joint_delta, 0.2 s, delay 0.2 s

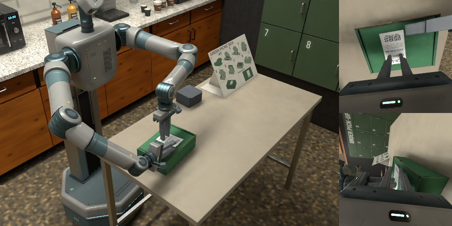R joints 88 42 -125 78 17 53 -35, 663 -129 104, 3 97 -24, -1 -24 -97, 25. L joints 88 6 -94 88 88 -86 -100, 582 -73 92, 0 0 -100, -4 -100 0, 28. Torso joints 723. Base. Camera 1327 -1172 1155, -45 69 -57, 83 55 1

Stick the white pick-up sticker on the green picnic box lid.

R576567493522389523611545 L503501504501502495499501 T497 B500500500
